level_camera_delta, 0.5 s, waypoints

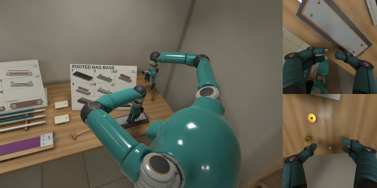R 174 812 1037, 0 100 1, -36 -1 93, 68, tips 0 -43 146, 12 42 146, -12 41 147. L 70 824 677, -1 100 0, 51 1 86, 22, tips 0 20 130, 12 -19 131, -12 -19 131. Base. Camera 1700, 9 66 74, 99 -14 0

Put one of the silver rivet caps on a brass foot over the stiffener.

R500500500500500500501t500500500i500500500m500500500 L523503481500552499501t500500500i500500500m500500500 B500500500
